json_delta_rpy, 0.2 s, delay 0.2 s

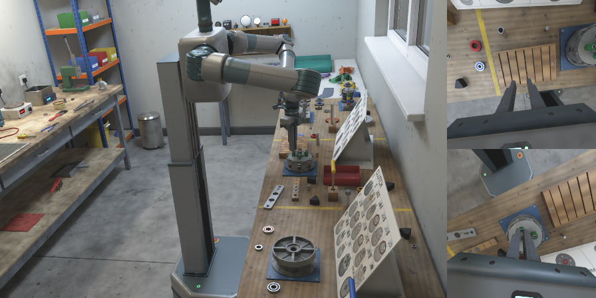R 417 2 113, 0 -1 -100, 54 84 -1, 9. L 378 243 129, 0 0 -100, 1 -100 0, 29. Base. Camera 544 -1889 953, -22 89 -40, 98 20 -10

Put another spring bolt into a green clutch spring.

{"right": {"position": {"x": 0.5, "y": 0.5, "z": 0.9}, "rotation": {"roll": -0.3, "pitch": 0.1, "yaw": -24.6}, "grip": 0.00}}
